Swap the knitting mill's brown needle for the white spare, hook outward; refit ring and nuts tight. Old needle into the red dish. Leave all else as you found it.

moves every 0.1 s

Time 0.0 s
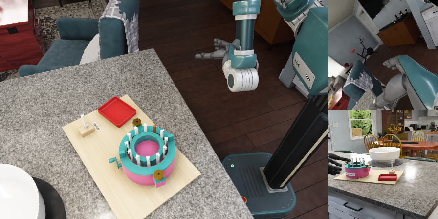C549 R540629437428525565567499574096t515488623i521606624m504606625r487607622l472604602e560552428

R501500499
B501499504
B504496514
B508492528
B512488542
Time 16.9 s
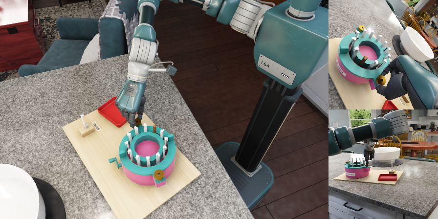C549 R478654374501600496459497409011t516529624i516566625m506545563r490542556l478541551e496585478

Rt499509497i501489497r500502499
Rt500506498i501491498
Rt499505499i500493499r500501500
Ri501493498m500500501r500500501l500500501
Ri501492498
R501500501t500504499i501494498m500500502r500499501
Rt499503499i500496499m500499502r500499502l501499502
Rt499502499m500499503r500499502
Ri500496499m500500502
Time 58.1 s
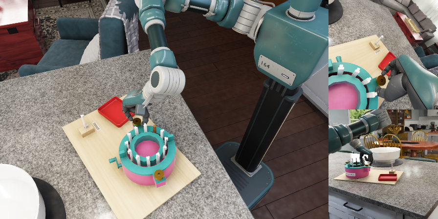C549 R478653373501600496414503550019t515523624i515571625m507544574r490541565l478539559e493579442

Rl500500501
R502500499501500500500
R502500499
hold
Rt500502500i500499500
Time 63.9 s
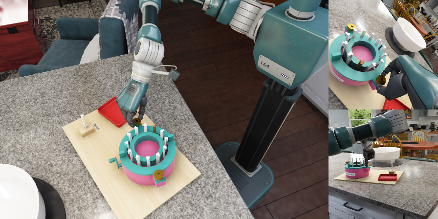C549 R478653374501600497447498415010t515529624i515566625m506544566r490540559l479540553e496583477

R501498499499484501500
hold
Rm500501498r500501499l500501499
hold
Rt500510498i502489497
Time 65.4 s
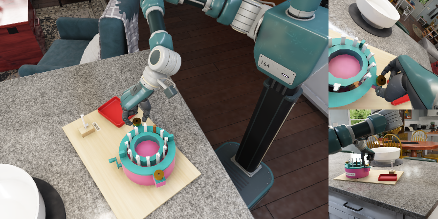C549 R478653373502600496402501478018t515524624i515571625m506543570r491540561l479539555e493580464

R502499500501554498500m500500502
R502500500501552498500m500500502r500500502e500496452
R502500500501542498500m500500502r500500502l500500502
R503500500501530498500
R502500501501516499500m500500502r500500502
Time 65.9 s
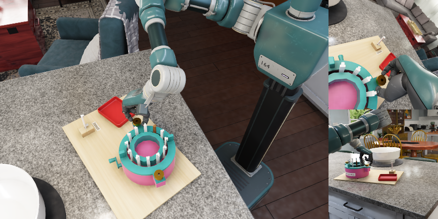C549 R478653373501600496413503549018t515523624i515571625m506543573r490540564l478539559e493578443

hold
R502500500m500501501
R502499499500500500500
R502499499
Rt500501500i500498500
Rt500504500i500495500
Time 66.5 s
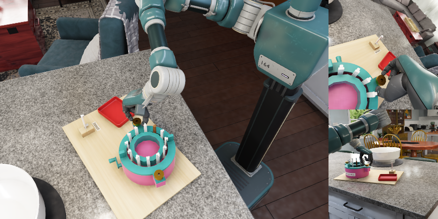C549 R478653373501600496414503550019t515524624i515571625m506544574r490540565l478539560e493578441

R501500500500499500500i500495500
R501500500500496500500t500503500i500495500
R502500500500493500500t500503501i500499500
R502499500500481501500t501500500i500497499
R502499500500468502500t501505499i501492498m500500499r500500499l501500499
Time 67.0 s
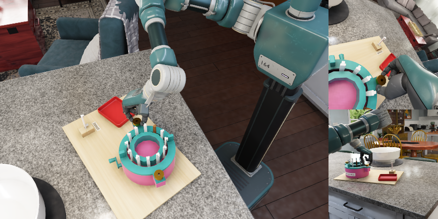C549 R478653373502600497408503539013t515528625i515567626m506544574r490540565l478539560e493578444

R501499500499456502500t501510497i502486496m500500497r500500497l501500497e500500540
R501499500499449502500t500512497i502485496
R502499500499446502500t500513496i502485496m500500497r500500497l501500497
R502499500499447503500m500500497r500500497
R502499500499450503500m500500497l501501498e506510542
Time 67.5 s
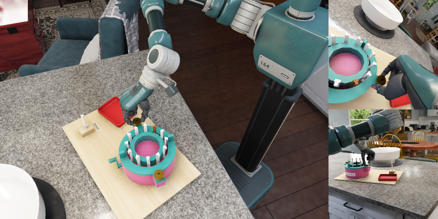C549 R478653374502600497411500454010t516529624i515565625m506544570r491540561l479539556e494581467

R501499500499455502500t499512497m500500497r499500497l500500498
R501498500499461502500
R501498500499468501500m500500497r500501497l500500498
R500499500499478501500
R501499500499489500500t502513497m500500497l500501498
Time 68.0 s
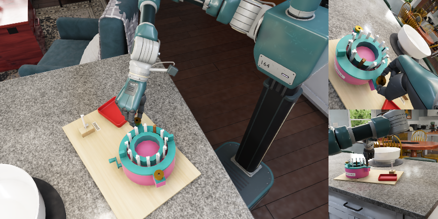C549 R478653374501600496456497410011t514528624i515564625m507544565r490541557l479539553e496584478

R501499500
Rm500501498r499501499l500501499
hold
R502497500
R502491500r500502499l500501499
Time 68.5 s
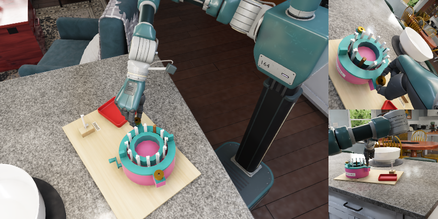C549 R477652374502600496459497409011t515528624i515564625m507545563r490542556l478541551e496584478

R503487503501502500500
R504490508501507500500
R506495513500512500500
R507499517500516500500
R507501518500518500500e504509514
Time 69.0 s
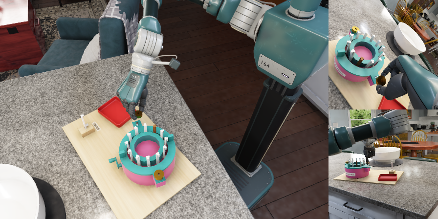C549 R479649379501600496445498416011t515528624i515564625m507545563r490544555l478542550e498584483

R506504516500519500500
R505508514501519500500
R504512510501519500500
R504515507500519500500
R504517505500519500500
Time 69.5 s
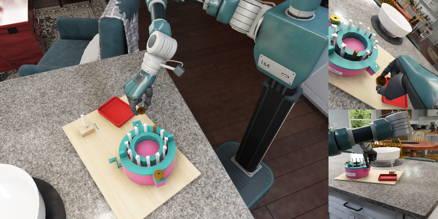C549 R481653385500600496421498439011t515528624i515564625m507545563r490544555l478542550e498587484

R504518505500519501500
R503519504500519501500
R503519504500518500500
R503517504500516500500
R502515504501514500500e495502485
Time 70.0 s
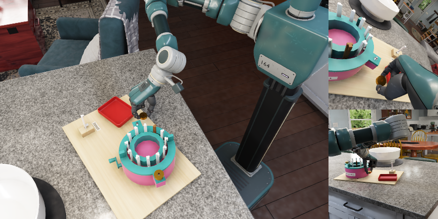C549 R482663388498600497405497468011t515528624i515564625m507545563r490544555l478542550e494590477

R502515503501511500500e496502486
R502514501500507500500e497504489
R502515501500504500500
R501514500
R501514500
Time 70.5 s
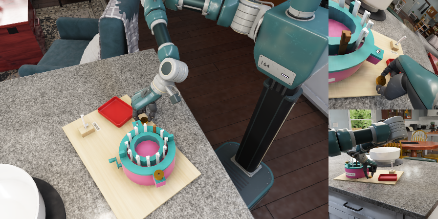C549 R482671389497600497402497479011t515528624i515564625m507545563r490544555l478542550e493592471

R502511500
hold
R502501500
hold
hold
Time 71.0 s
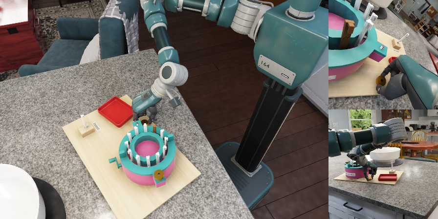C549 R482674389497600497402497479011t515528624i515564625m507545563r490544555l478542550e492593471

Rt501508498i501492498
Rt500501500i500499500
Rt500499500i500501500
Rt500498500i500501500
Rt500498500i500501500
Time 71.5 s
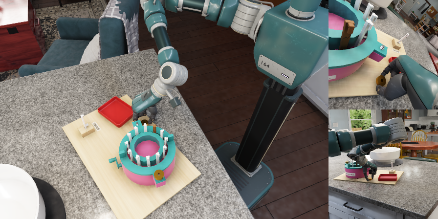C549 R482674389497600497402497479014t514527624i515567626m507545563r490544555l478542550e492593471

Rt500497500i500502500
Rt500495500i500505500m500499503r500498502l500499502
Rt500494500m500499506r500499504l501498505
Rt501495500i500502500m500500506r500498507l500499504
Rt501496500m500500506l501499505
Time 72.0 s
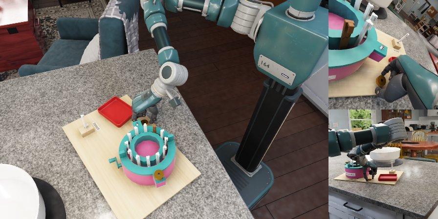C549 R482674389497600497402497479022t515521624i515571626m507544569r490541561l478540555e492593471

R501497499m500500502r500500503
R501490499m500500502r500500502l501499504
R502481499500501500500t500501500m499500502r500500502l500500502
R503470497500503500500t500503500
R503461492501505500500m500500502r500499501l500500501
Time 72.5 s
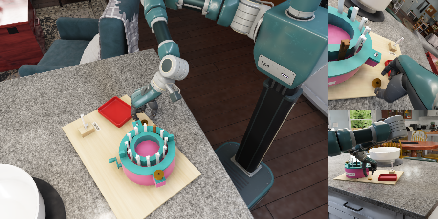C549 R482665388498600497402497482021t515521624i515571626m506544572r490541565l479539559e493590472

R504453487501508501500m500500502r500499501e501476486
R506450482501511501500e501472477
R507450476502514501500r500500501e501471467
R509456469502515500500e502473457
R510465460502515500500
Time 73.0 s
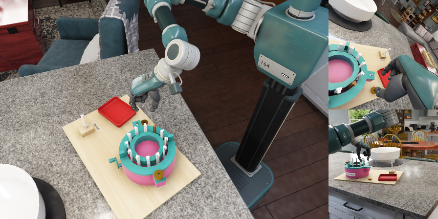C549 R485641376497600500400497504020t515522624i515571626m506544574r490540566l479539560e493577457

R512476453502514500500
R513488448501513500500
R514495446501513500500
R513499445501513500500
R513500445501512501500
